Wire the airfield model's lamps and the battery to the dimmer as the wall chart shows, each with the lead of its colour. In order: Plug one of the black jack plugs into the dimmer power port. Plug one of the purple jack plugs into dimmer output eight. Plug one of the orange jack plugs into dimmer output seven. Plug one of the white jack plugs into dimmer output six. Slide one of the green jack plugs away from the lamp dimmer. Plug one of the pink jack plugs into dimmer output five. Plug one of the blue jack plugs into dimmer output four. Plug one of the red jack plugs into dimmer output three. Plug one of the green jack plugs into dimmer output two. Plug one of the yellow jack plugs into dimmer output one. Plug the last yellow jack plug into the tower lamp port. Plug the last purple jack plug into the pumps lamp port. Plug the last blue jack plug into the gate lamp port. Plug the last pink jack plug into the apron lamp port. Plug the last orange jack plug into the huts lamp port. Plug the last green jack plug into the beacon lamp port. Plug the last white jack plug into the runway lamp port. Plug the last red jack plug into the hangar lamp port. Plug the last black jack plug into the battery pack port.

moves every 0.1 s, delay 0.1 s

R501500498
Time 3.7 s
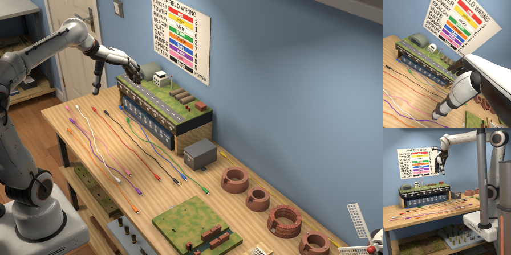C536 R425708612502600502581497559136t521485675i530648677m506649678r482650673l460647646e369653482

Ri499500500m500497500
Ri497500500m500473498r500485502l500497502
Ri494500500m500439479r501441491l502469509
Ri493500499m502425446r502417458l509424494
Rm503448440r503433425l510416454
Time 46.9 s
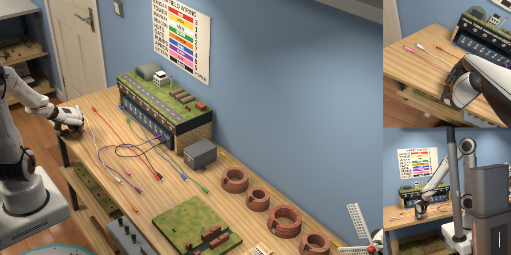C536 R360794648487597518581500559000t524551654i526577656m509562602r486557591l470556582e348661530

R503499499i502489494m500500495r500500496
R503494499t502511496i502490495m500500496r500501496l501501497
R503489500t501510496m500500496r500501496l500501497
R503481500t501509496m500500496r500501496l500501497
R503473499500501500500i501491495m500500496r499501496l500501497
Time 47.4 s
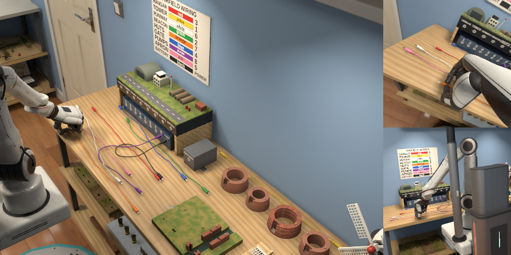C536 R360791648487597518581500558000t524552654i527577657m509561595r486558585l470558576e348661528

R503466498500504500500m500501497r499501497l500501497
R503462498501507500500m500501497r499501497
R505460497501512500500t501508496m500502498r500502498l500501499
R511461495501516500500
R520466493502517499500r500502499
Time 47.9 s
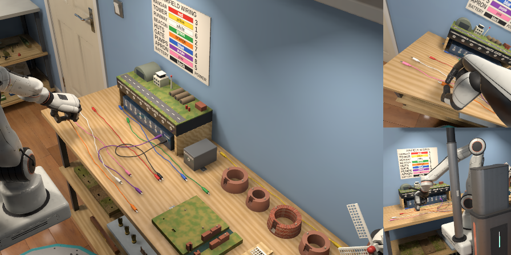C536 R361773648490597522587498549000t524552654i526577657m509563590r486559580l469559572e348663515

R529473490502518498500i501492496
R536485489502518498500
R541496488502518498500
R542505487501518498500
R542509487501519497500
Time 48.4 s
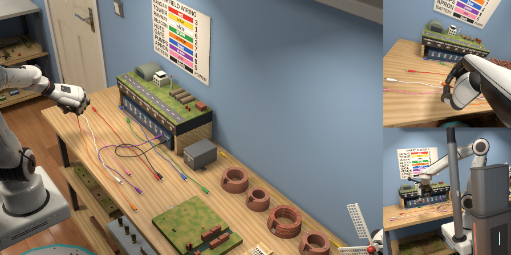C536 R376762643501596528598494518000t524552654i526577657m509564589r486561579l469560572e347664511

R542511487501519497500
R542513487501518497500
R542513487501518496500
R542513488501519496500
R541512488501519496500
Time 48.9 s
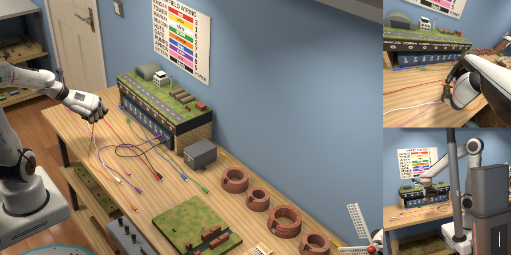C536 R397767637514595528598490484000t524552654i526577657m509564589r486561579l469560572e346662521

R542513488500519495500
R542513489500518495500
R542514489500518496500
R541513488500519496500
R541513488500519495500
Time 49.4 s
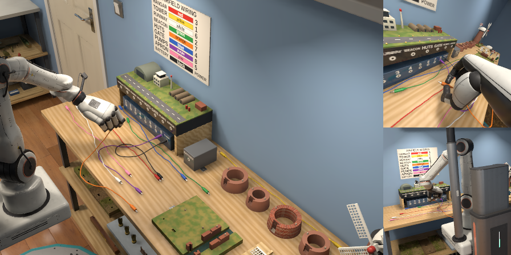C536 R416773631526594523589486456000t524552654i526577657m509564589r486561579l469560572e350661538

R541514489500518495500
R540514491499518496500
R536514493499516496500
R530514496499513496500
R522513500499509497500
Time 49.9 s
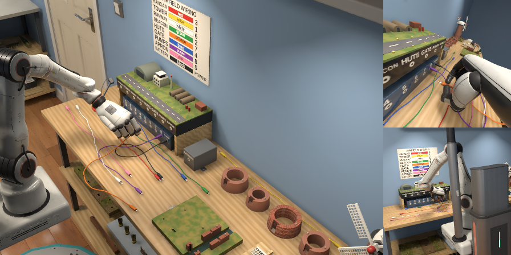C536 R439780625538592511566481427000t524552654i526577657m509564589r486561579l469560572e359666557

R515512503500506498500
R508508502
hold
hold
hold
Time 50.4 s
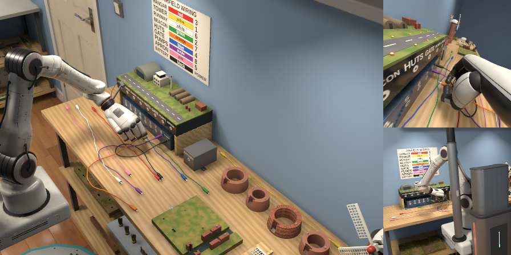C536 R446784626542591507558479421000t524552654i526577657m509564589r486561579l469560572e365669566

hold
hold
R501501498
hold
R501501498
hold
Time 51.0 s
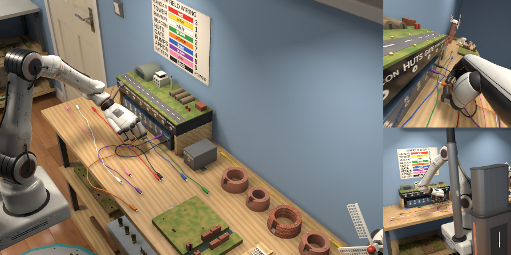C536 R445784626542591507558479421000t524552654i526577657m509564589r486561579l469560572e365669565

hold
R505501501498501502500
R509501504497502504500
R512502507496504505500
R514502508496505506500
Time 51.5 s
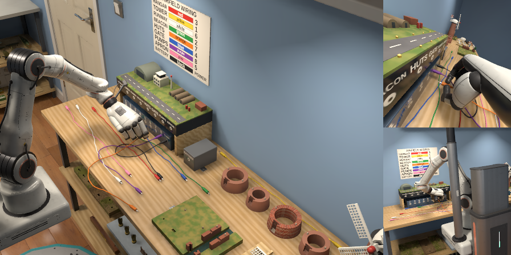C536 R447784627538592503557479421000t524552654i526577657m509564589r486561579l469560572e366670567

R514502508496504506500
R512501507497503505500
R510501505
R508501503
R506501501
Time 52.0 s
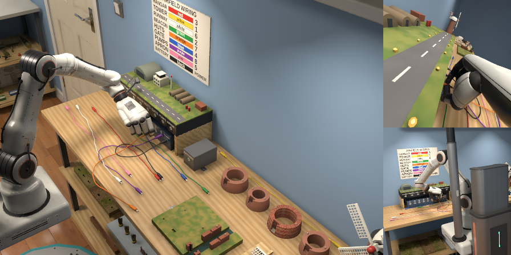C536 R453784631531595496554479418000t524552654i526577657m509564589r486561579l469560572e372676575

R505500501
R504501501
hold
R502501499
hold
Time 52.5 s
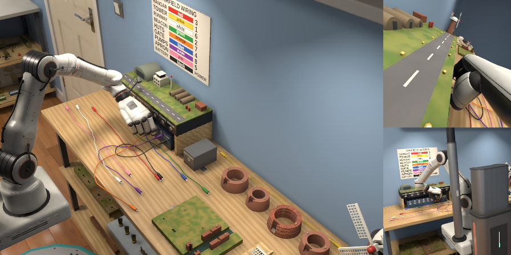C536 R454784632531595496554479418000t524552654i526577657m509564589r486561579l469560572e373677576

hold
R503501500t503513494i503487492
R504501501t503517491i504483489
R504501501t503518491
Ri504481489
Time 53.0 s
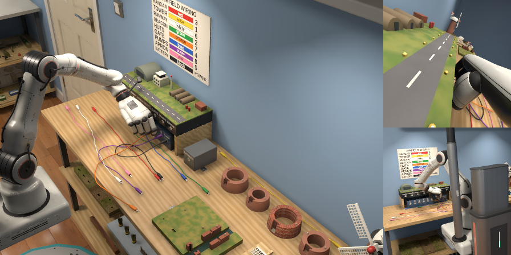C536 R455784633531595496554479418000t524552654i526577657m509564589r486561579l469560572e374677576

R504501500499500500500
R504500501
R505500502
R506501503
R507501503
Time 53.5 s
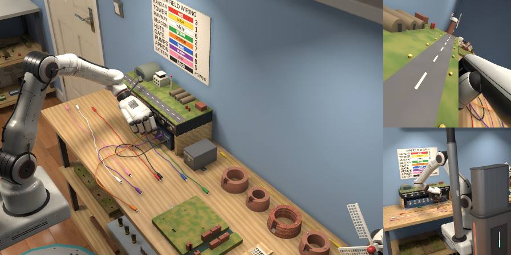C536 R456784633531595495553479418000t523552654i526577657m509564589r486561579l469560572e374678577

R508501504
R508501504
R506501503
hold
hold
R502501499t503509496i502490495
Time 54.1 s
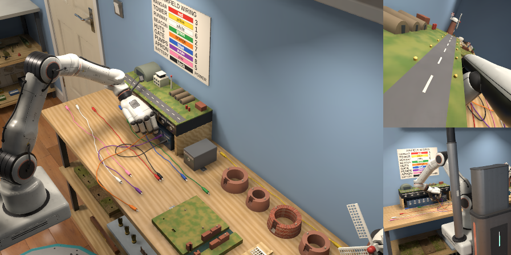C536 R457784634531595495553479418000t523553654i526577657m509564589r486561579l469560572e375679578

R498501497t501500500i500499500
R498501497t500499500i500501500
R499501497t499498500i500502500
Rt499498499i500502499
Rt499497500i499502500
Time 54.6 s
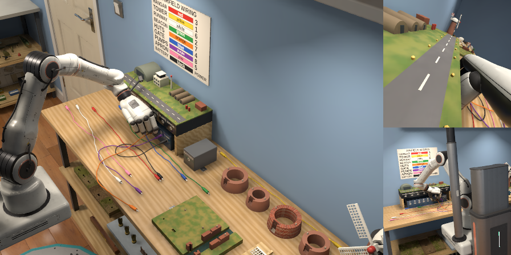C536 R456784634531595496554479418000t523551654i526579657m509564589r486561579l469560572e374678577

Rt500492500i498511499m500499506r500498505l501497503
Rt501493501m500498510l500498504
Rt501497501i499507500m500498510r500496506l501497508
R500501498i500501500m500500508r500498507l500499505
Rm500499504r500499506
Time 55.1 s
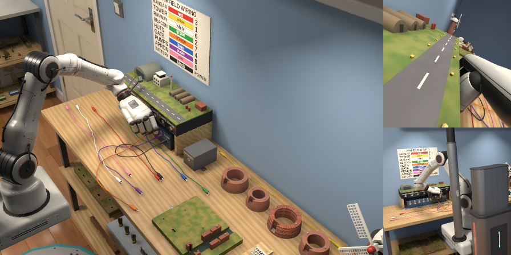C536 R456784634531595496554478418011t524543655i525590657m509561599r486558585l469557577e374678577

R501501498t501500500m500500503r500501505l501500502
Rm500501503r500500503l501500502
Rr500500503l501500502
R497497495l500500502
R490491491501498501500l500500502
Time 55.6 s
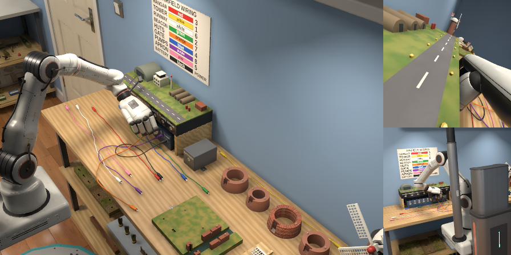C536 R456784634531595496554478418011t524544655i525590657m509562605r486557593l470556582e374678577

R480487493501494501500
R470489501502489501500l501499501
R464493510502485501500
R462497518502484502500
R461500523503483503500
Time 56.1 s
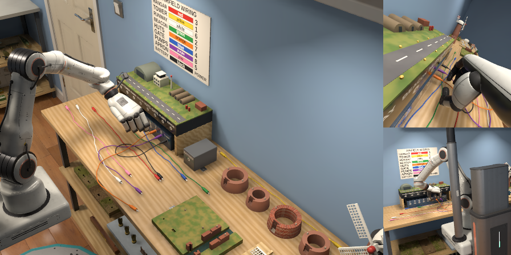C536 R442779635530595503566481427011t525544655i525590657m509562605r486557594l470555585e365670567

R462502525503482503500
R462502526503482503500
R462503527503482504500
R463503527503483504500
R463503527502482504500
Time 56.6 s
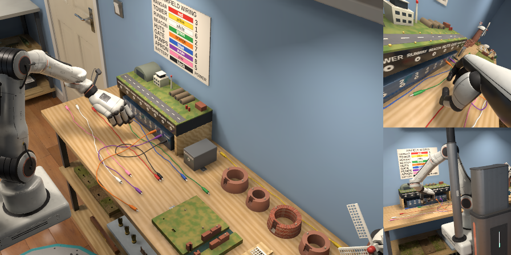C536 R420780650523596516587487452011t525544655i525590657m509562605r486557594l470555585e356666561

R463502528502482504500
R463503528502482504500
R463503527502482504500
R464502528502482505500
R464502528502482505500
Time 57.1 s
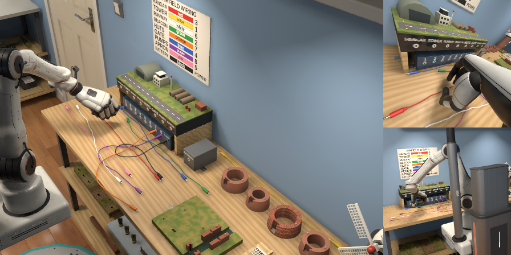C536 R398781667511596524598493483011t525544655i525590657m509562605r486557594l470555585e352665559

R463503529502481505500
R464503529502482505500
R464502529501482505500
R463502529501482505500
R463502530501482504500
